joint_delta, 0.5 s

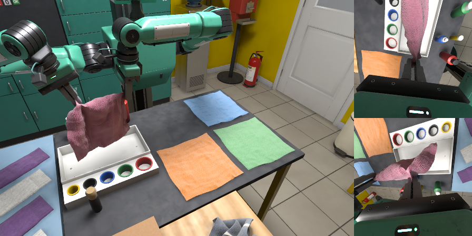R joints 132 70 -104 106 -55 98 41, 476 -361 292, 0 32 -95, 0 -95 -32, 3. L joints 118 -5 -89 79 -62 86 -5, 478 -199 268, 0 -12 -99, -100 0 0, 8. Torso joints 502. Base. Camera 1124 -344 667, -70 37 -61, 46 89 1

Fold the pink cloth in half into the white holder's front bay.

R507419529476528498560497 L518576526538517534478496 B500500500
